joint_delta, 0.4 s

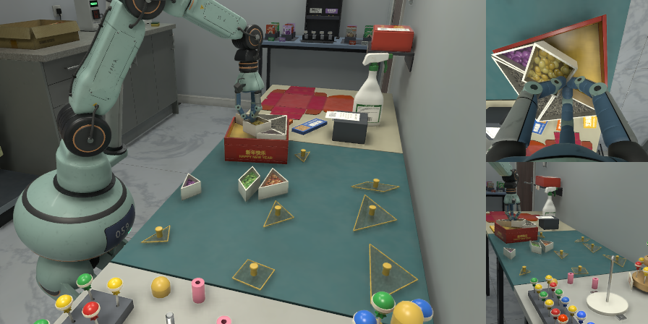R joints -50 15 95 -15 63 -89, 326 348 124, 7 -6 -100, -82 56 -9, 0, tips 0 -9 147, 6 4 146, -6 4 146. Torso joints 167. Base. Camera 653 -774 537, -27 86 -44, 95 30 0

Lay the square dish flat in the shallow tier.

R502505508498486503501t500514493i486491490m514490490 B500500500
